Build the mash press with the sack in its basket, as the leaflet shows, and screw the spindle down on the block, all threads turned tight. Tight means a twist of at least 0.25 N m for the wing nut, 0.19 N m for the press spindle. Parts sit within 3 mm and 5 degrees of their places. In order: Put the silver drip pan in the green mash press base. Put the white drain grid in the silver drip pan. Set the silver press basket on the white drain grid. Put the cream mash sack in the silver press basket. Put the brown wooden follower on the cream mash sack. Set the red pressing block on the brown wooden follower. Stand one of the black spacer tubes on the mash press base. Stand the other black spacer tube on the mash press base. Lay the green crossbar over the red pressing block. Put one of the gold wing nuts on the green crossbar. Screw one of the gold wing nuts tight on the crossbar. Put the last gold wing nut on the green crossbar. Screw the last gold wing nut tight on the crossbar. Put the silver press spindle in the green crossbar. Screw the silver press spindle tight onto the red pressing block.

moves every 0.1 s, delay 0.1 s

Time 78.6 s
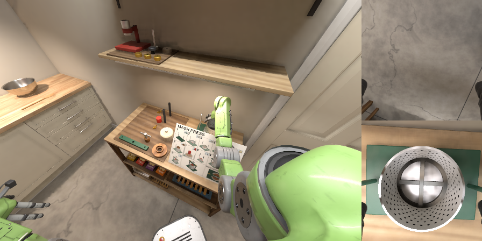C546 R565664407511594532595500468126t519425646i518576646m482576646r482424646e549622312 L339650272484596523597519486126t518574647i518426647m482426647r482574647e415622235 E479546

R490490494506519508500t500510501i500490501m500490501r500510501
R479481491507525511500t500513500i500487500m500488500r500513500
R469472489507528513500i500489500m500489500r500511500
R461469490507529513500t500507499i500490499m500489499r500510499
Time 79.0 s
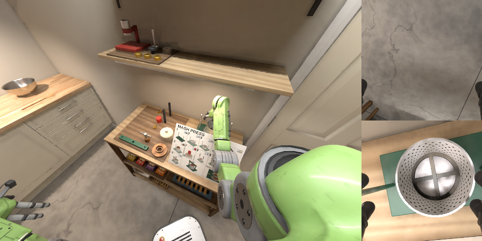C546 R559658404509592537580516442112t519436647i518564647m482564647r482436647e547624308 L339650272484596523597519486126t518574647i518426647m482426647r482574647e415622235 E479546

R457470492506528513500t500505500i500489500m500489500r500511500
R453472495505527513500t500505500i500489500m500488500r500511500
R451475498503525512500t500506500i500488500m500488500r500512500
R450478501503524511500t500507500i500489500m500488500r500512500
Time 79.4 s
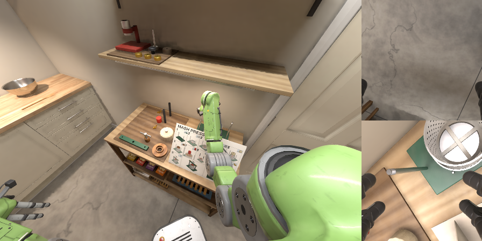C546 R539646402508590542544535417092t519443647i518551647m482551647r482448647e540625306 L339650272484596523597519486126t518574647i518426647m482426647r482574647e415622235 E479546

R449483503502524510500t500508500i500489500m500488500r500512500
R448488505501524510500t500509500i500488500m500488500r500512500
R447491507502524510500t500509500i500488500m500488500r500512500
R447496507502524511500t500509500i500489500m500494500r500510500
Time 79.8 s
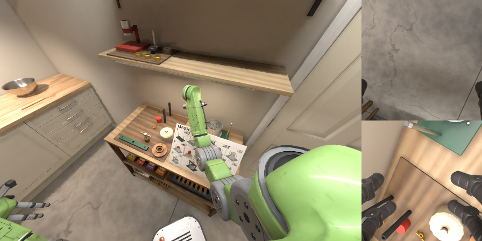C546 R516639404510590542506541409069t519453647i518538647m482537647r482463647e529620311 L339650272484596523597519486126t518574647i518426647m482426647r482574647e415622235 E479546

R447500506502525512500t500509500i500495500m500495500r500505500
R448506503503526513500t500511500i500496500m500496500r500504500
R451512499504528514500t500501500m500498500
R457520492504529517500t500508499i500485497m500486497r500515497
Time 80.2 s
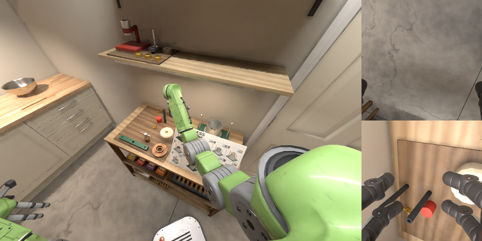C546 R493641406510591541463542417049t519465647i518530647m482530647r482470647e517615316 L340650272484596523597519486126t518574647i518426647m482426647r482574647e416622235 E479546

R463527486505529520500t500503500i500499500m500499500r500501500
R472533482506529522500t500505500r500498500
R480538481506529523500t500503500
R486541484505527523500t500502500
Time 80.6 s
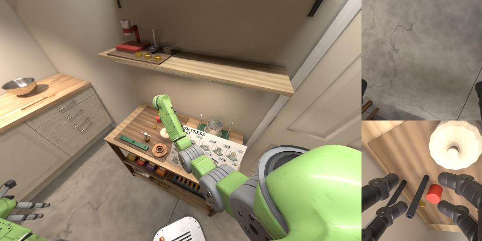C546 R477654400503590544421529446042t519469647i518527647m482527646r482473646e513621311 L340650272484596523597519486126t518574647i518426647m482426647r482574647e416622235 E479546

R491540490504524522500
R495535498503519519500
R498528504502514515500
R500515504501507509500
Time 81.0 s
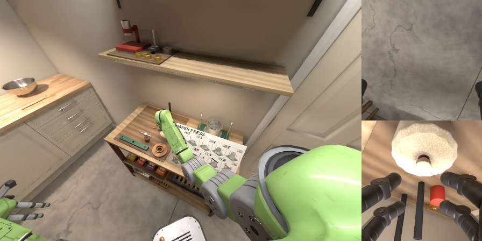C546 R472670398492587549403504477042t519471647i518528647m482529647r482471646e516631302 L340650272484596523597519486126t518574647i518426647m482426647r482574647e416622235 E479546

R502504501501502503500
R503499500
hold
hold
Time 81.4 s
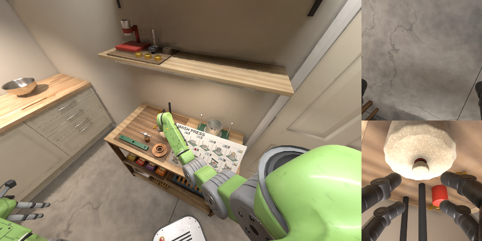C546 R472672398490586551402500481042t519471647i518528647m482529647r482471646e517632301 L340650272484596523597519486126t518574647i518426647m482426647r482574647e416622235 E479546

hold
R502500500
R503500501
hold
hold
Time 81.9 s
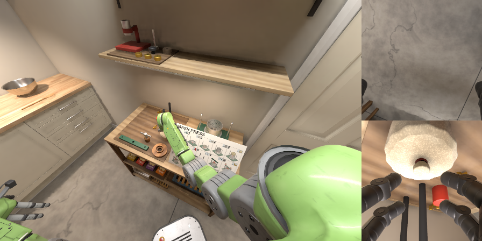C546 R472672399490586551402500481042t519471647i518528647m482529647r482471646e517632301 L340650272484596523597519486126t518574647i518426647m482426647r482574647e416622235 E479546

hold
R500507503
R499515508
R499517510
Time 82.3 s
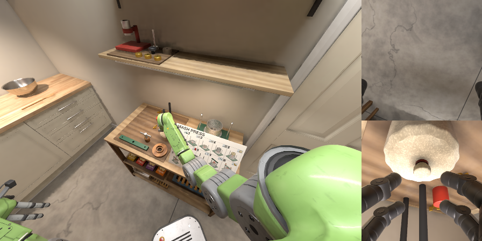C546 R472675400490586550402500481042t519471647i518528647m482529647r482471646e517632302 L340650272484596523597519486126t518574647i518426647m482426647r482574647e416622235 E479546

R500515509
R500512506
R500508504
R501503502
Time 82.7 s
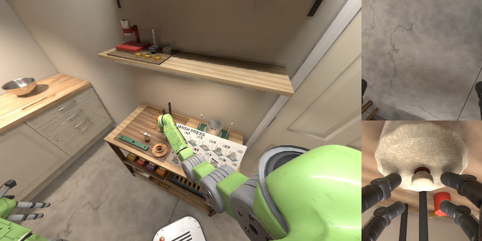C546 R471681404490586550402500481042t519471647i518528647m482529647r482471646e516630304 L340650272484596523597519486126t518574647i518426647m482426647r482574647e416622235 E479546

hold
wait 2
Rt500503500i500497500m500497500r500502500
Rt500505500i500495500m500495500r500505500
Rt500505500m500495500
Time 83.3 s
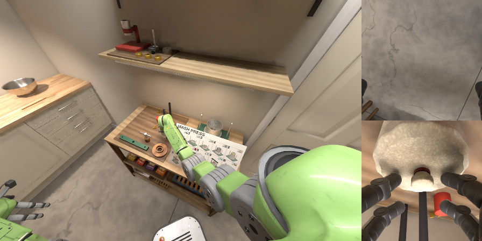C546 R471682404490586551402500481041t519471647i518529647m482529647r482472646e516630305 L340650272484596523597519486126t518574647i518426647m482426647r482574647e416622235 E479546

Rt500505500i500495500m500495500r500504500
Rt500505500i500495500m500495500r500504500
Rt500505500i500495500m500495500r500504500
Rt500505500i500495500m500495500r500504500
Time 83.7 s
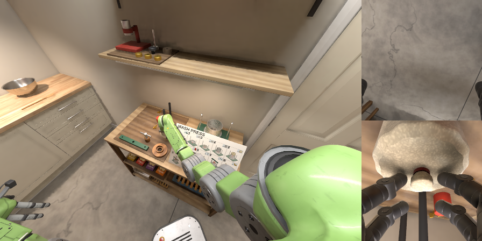C546 R471682404490586551402500481031t519478647i518525647m482522647r482477646e516630305 L340650272484596523597519486126t518574647i518426647m482426647r482574647e416622235 E479546

Rt500505500i500495500m500495500r500504500
Rt500505500i500494500m500495500r500504500
Rt500499500i500494500m500495500r500504500
Rt500499500i500499500m500495500r500504500
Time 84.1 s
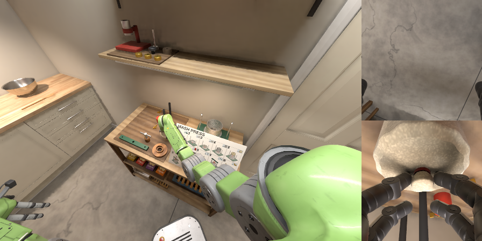C546 R471682404490586551402500481022t519483647i518520647m482517647r482481646e516630305 L340650272484596523597519486126t518574647i518426647m482426647r482574647e416622235 E479546

Rm500495500r500504500
Rm500495500r500504500
Rm500495500r500504501
Rm500495500r500504500
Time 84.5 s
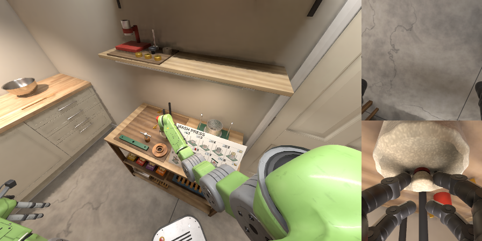C546 R471682404490586551402500481022t519481647i518520647m482511647r482486646e516630306 L340650272484596523597519486126t518574647i518426647m482426647r482574647e416622235 E479546

Rm500495500r500505500
Rm500496500r500506500
Rr500505500
Rt500502499i500498499m500498499r500501499
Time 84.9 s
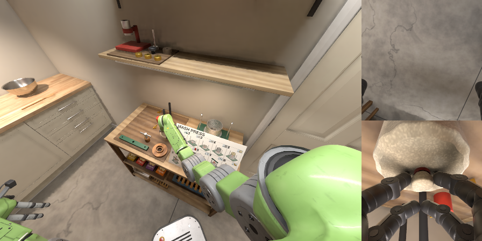C546 R471682404490586551402500481022t519482647i518520647m482506647r482491647e516630305 L340650272484596523597519486126t518574647i518426647m482426647r482574647e416622235 E479546

Rt500513495i500482493m500482490r500516491
Rt500524489i500466483m500468479r500531480
Rt500530483i500457473m500460468r500539470
Ri500458474m500461469
Rt500524488i500465481m500468477r500532479
R501498499t500517492i500474488m500476485r500524486
R501493499t500513495i500480492m500481490r500518491
R501486499i500479492
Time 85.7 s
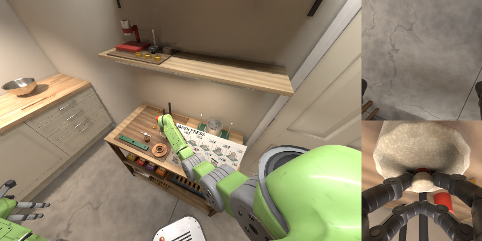C546 R471682404490586550402500481018t519484646i518518646m482503646r482493645e516630305 L340650272484596523597519486126t518574647i518426647m482426647r482574647e416622235 E479546

R502474500500502500500t500516493i500475489m500477486r500523487
R504464500498505500500t500520491i500471486m500473483r500527484
R513454501497508499500t500523489i500467483m500469479r500531481
R524448502496512498500t499526486i500464479m500466475r500534477
